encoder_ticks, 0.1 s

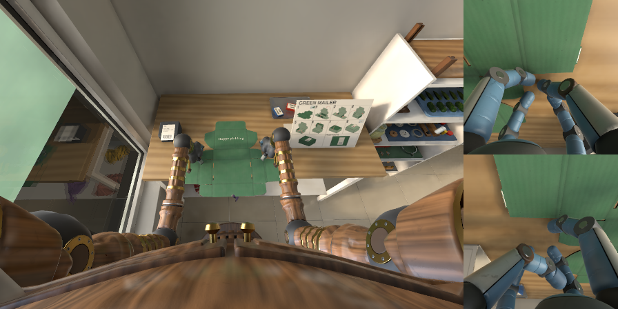R joints 22 2 -24 96 0 -83 -44, 621 -233 880, 24 0 -97, 68 72 17, 0, tips 0 34 121, 34 -6 179, 0 30 179, -30 0 179. L joints 8 -1 -11 97 -1 -82 -42, 601 212 869, 24 0 -97, -68 71 -18, 15, tips 0 5 177, 24 -2 176, 0 -30 179, -30 0 179. Torso joints 610. Base. Head -1 62. Camera 98 -2 1836, 47 -1 -88, -2 -100 0
2302,2069,1774,3137,2051,1101,1549,0,0,34,121,34,-6,179,0,30,179,-30,0,179,2137,2039,1921,3151,2040,1116,1573,15,0,5,177,24,-2,176,0,-30,179,-30,0,179,610,0,0,2048,2038,2753

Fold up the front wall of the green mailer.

2300,2068,1775,3119,2052,1121,1547,0,0,34,120,31,-1,179,0,31,179,-31,0,179,2134,2044,1918,3137,2035,1124,1581,16,0,7,179,37,7,181,0,-30,179,-30,0,179,610,0,0,2048,2039,2753
